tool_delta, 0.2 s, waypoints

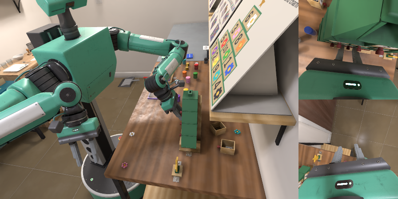R -255 450 339, 7 91 -42, -99 1 -15, 40. L 68 594 650, 49 86 -11, -23 1 -97, 26. Base. Camera 697, -9 59 80, 99 14 0

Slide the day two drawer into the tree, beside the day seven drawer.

R500500500 L503500502 B500500500
